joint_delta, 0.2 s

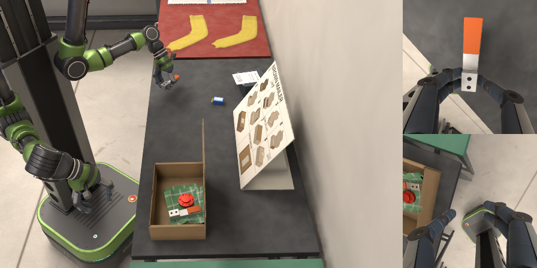R joints 17 -3 117 44 -93 110, 481 -254 152, 17 4 -98, -49 -87 -12, 50, tips 0 -34 146, 12 33 147, -12 32 146. L joints 73 -28 123 39 -84 106, 213 403 58, 1 -3 -100, 100 -2 1, 20, tips 0 18 144, 12 -19 146, -12 -18 146. Torso joints 696. Base. Camera 1150 -641 1151, -41 57 -71, 82 57 -1

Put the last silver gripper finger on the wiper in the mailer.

R500500500500500500501t500500500i500500500m500500500 L341557508522440602485t500479490i500521492m500519493 B500500500
